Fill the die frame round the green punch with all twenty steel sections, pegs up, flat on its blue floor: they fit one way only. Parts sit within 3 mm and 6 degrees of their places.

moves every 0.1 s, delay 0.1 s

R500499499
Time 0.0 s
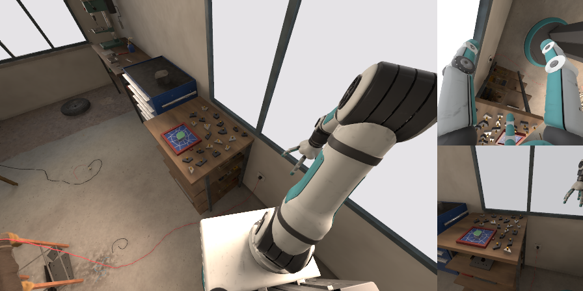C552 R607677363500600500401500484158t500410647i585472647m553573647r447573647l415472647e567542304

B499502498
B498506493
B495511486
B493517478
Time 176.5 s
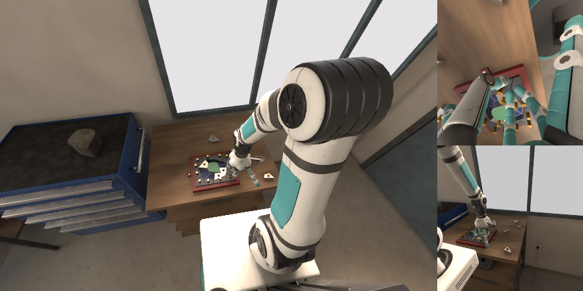C552 R531683354500600499412499453016t500484647i613463629m509513647r491513646l388463629e540536297

R564500501500496499500
R561499501500496499500
R551500501500497499500
R539502500500497499500
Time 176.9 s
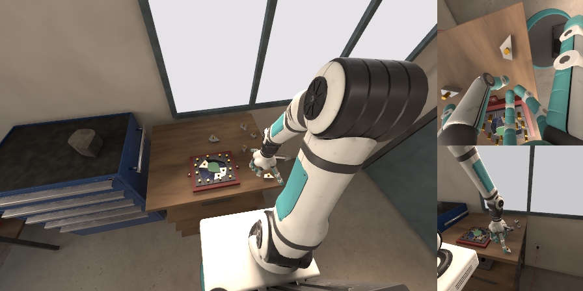C552 R558683355499600500414499448016t500484647i613463629m509513647r491513646l388463629e549536298

R524504500
R511506500
R503505499
hold
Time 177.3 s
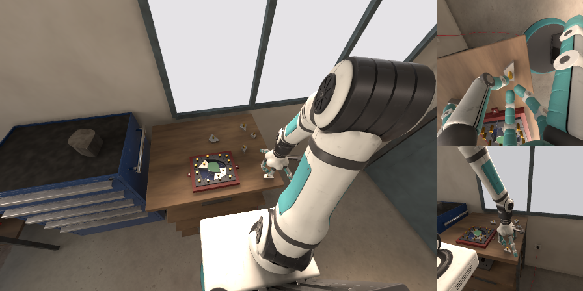C552 R569684355499600500416499446016t500484647i613463629m509513647r491513646l388463629e553538300

hold
hold
hold
R501507500t500498500m501502500r499502501
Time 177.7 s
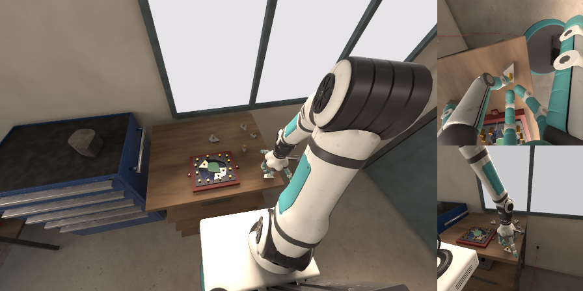C552 R569685355500600500416500446016t500484647i613463629m509513647r491513646l388463629e553538301

R501514500501501499500
R501517500
R500515499r499501500
R500512499
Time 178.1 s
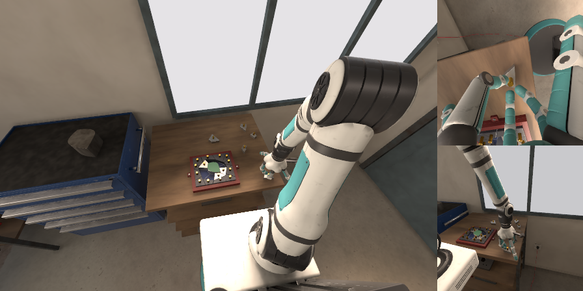C552 R569691355501600500415501447020t500482647i613463629m510515647r490514647l388463629e554540305

R500507499500500500500
R500503499
hold
hold
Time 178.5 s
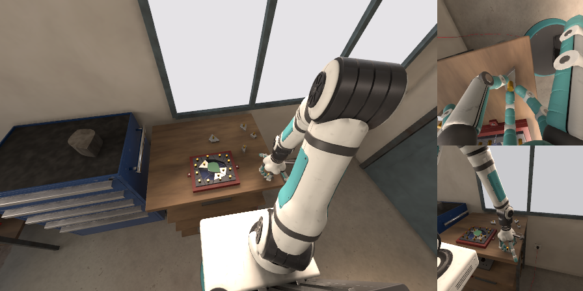C552 R569694355501600500415501447020t500482647i613463629m510515647r489515647l388463629e555541309

hold
Rt500504500m498497500r502497500
Rt500506500m497495500r503496500
Rt500506500r503496500
Rt500506500m497495500r503495500
Rm496495500r503495500
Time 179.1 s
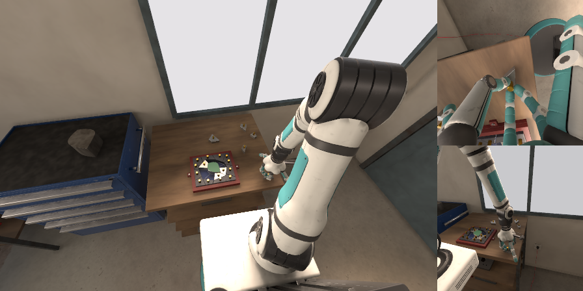C552 R569694355501600500415501447011t500487647i613463629m508511647r492511647l388463629e555541309

Rt500500499m499499499r502497499
Rt500507495m496495495r504496496l501500501
Rt500513492i497501503m493491492r507492493l504501504
Rt500515492i494502505m493490493r507491493l506502505
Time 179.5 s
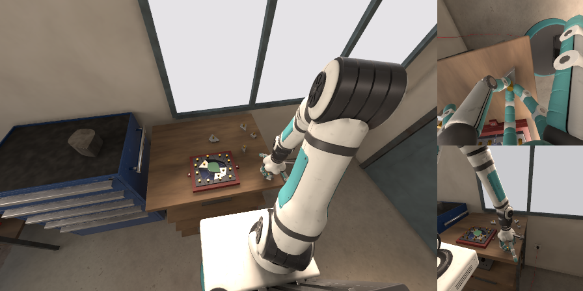C552 R569694355501600500415501447008t500488647i612463629m507510647r493509647l388463630e555541309

Rt500511494i494502506m494492495r505493495l506502505
Ri494502505l506502505
Ri494502505l506502505
R501495499i494502505m494491494r505492495l506502504
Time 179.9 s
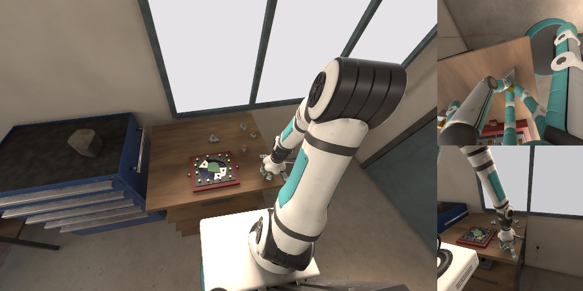C552 R569694355501600500415501447007t500489647i605465636m507510647r493510647l395466636e555541309

R501487499i494502504l506502504
R498478500500502500500i497501502l506502504
R495470500500506500500l506502504
R489469502500513500500i497501502l507502504
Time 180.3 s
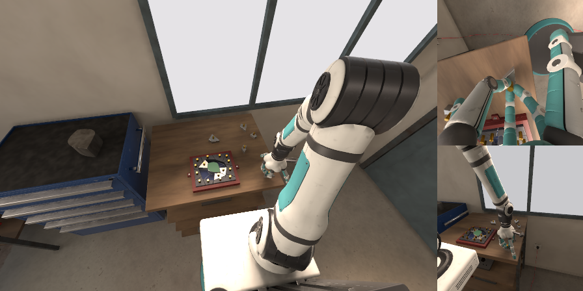C552 R568687355501600500414501449007t500489647i599467640m507510647r493510647l402468641e554539304

R481475505500522500500t500512493m493490494r506491494
R474484507500530500500t500513492m493489493r507490493l503501502
R469493508500536501500t500515491m492488492r508489492l503501501
R467498509500540501500l502501501
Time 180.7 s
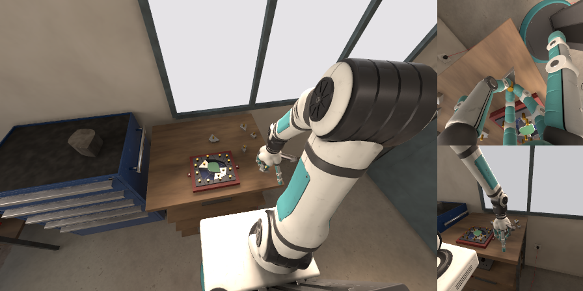C552 R559678358501600500401501483007t500489647i597468642m507510647r493509647l408470644e549536296

R466500510500541501500
R466499510500541500500l501501500
R465499509500541500500
R465499509501542501500
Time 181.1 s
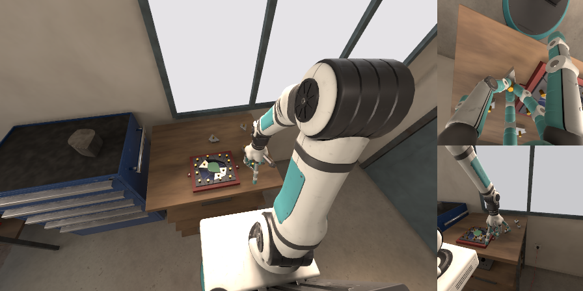C552 R544678362502600499410502543007t500490647i596468642m507510647r493510646l411471645e545536298

R466499509501542501500
R467499509500541501500
R466499509500541501500
R466499509501541501500
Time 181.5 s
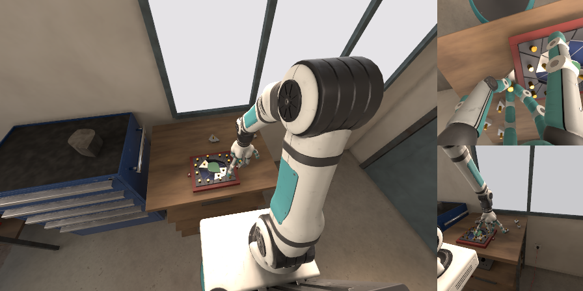C552 R529679366501600499452501588007t500490647i596468642m507510647r493510646l411471645e540538302

R466499509501541501500
R467499509500541501500
R467498509500541501500
R466498509500541501500
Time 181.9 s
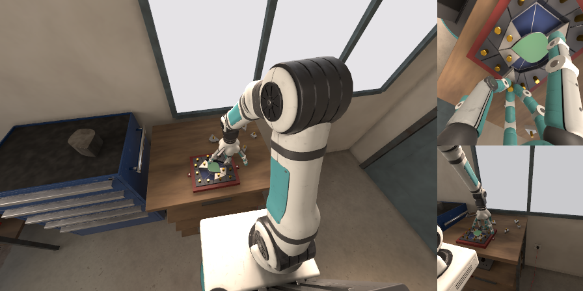C552 R514679370501600499512501599007t500490647i596468642m507510647r493510646l411471645e534540305

R466499509500542501500
R468499508501540500500
R470499508501537500500
R475503507500530501500
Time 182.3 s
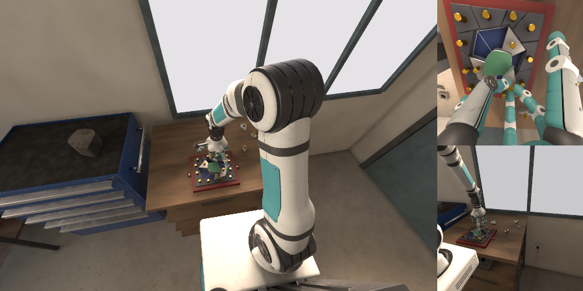C552 R499679375501600500566500575007t500490647i596468642m507510647r493510646l411471645e528543309

R483509504500522501500
R491512502501513501500
R497511500
R501508499500501500500
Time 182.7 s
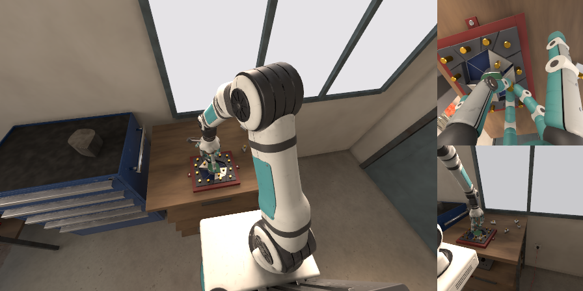C552 R492683377500600500585500553007t500490647i596468642m507510647r493510646l411471645e524546313

hold
hold
R501499499
hold
R501499498500502501500
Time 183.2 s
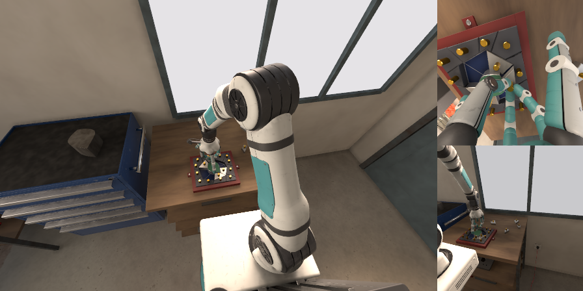C552 R492685376500600500585500553007t500490647i596468642m507510647r493510646l411471645e523547315

R502498497501505501500
R502498497501505501500
R501500498501503501500
R501502499
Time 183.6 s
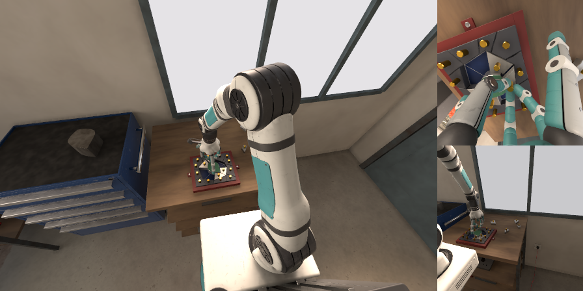C552 R492685376499600500588501548007t500490647i596468642m507510647r493510646l411471645e523546314

R501503499
R501503500
R501504500
R502504499
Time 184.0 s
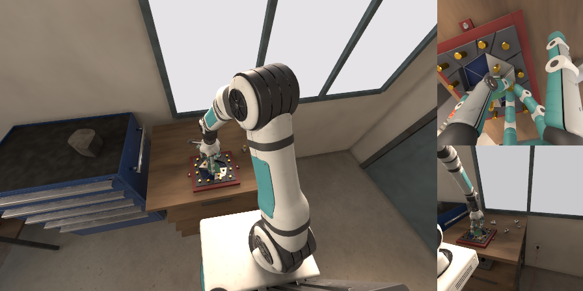C552 R492687376499600501588501547007t500490647i596468642m507510647r493510646l411471645e523547315

R502503499
R501503499t500514492m492488491r507488492
R500504499
R500504499
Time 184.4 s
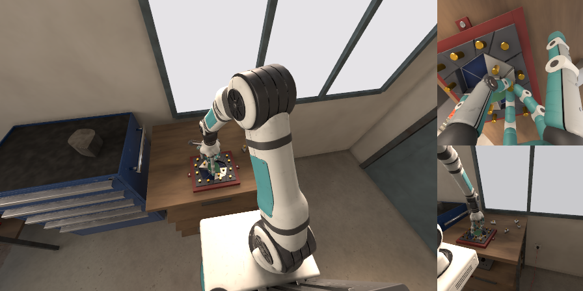C552 R492689376499600501588501547007t500490647i596468642m507510647r493509646l411471645e522548316

R501504499
R501503499
hold
hold
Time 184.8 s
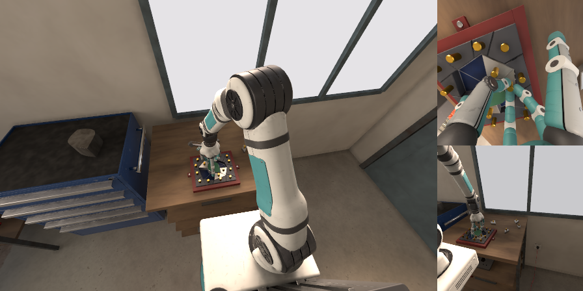C552 R492691376499600501588501547006t500489647i596468642m507509646r493509646l411471645e521549317

R501500499t500508496m495493496r504494496
Rt500501500m500499500r500499500
Rt500499500m500501500r499500500
Rr500501500
Rt500499499m500500499r500501499
Rm501501499r499501499
Rt500496499m502503499r498503499
